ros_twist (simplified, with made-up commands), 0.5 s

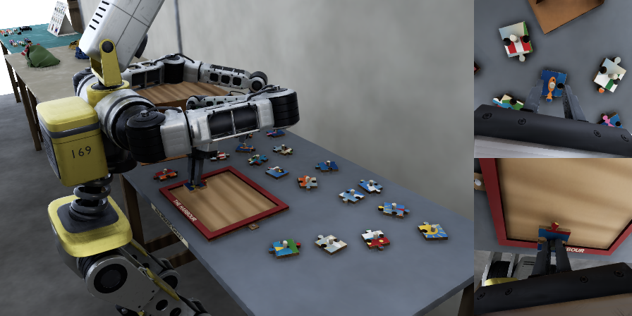R 228 -38 873, -23 -11 -97, 42 -91 1, 10. L 533 172 852, -17 20 -97, 78 63 -1, 34. Base. Camera -244 -1065 1486, 46 77 -44, 85 -53 -4

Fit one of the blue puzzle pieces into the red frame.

right_twist: {linear: {x: -0.031, y: 0.027, z: -0.058}, angular: {x: 0.01, y: -0.01, z: 0.07}}
right_gripper: {position: 0.000}
left_twist: {linear: {x: 0.000, y: 0.000, z: 0.000}, angular: {x: 0.00, y: 0.00, z: 0.00}}
left_gripper: {position: 0.034}
cmd_vel: {linear: {x: 0.000, y: 0.000}, angular: {z: 0.000}}
